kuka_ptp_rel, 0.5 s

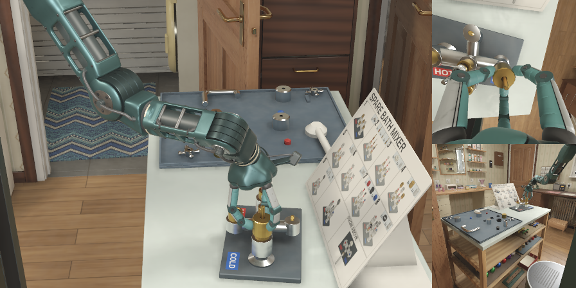R joints 36 33 62 41 -91 77, 537 -242 117, 18 -10 -98, -43 -90 1, 35, tips 0 -27 152, 23 13 153, -22 12 151. Torso joints 811. Base. Camera 390 -1432 956, 4 87 -48, 100 -5 -1

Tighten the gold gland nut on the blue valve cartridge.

PTP_REL {A1 -2.12, A2 -10.31, A3 14.72, A4 -6.98, A5 26.69, A6 41.87}
GRIP(20.3)
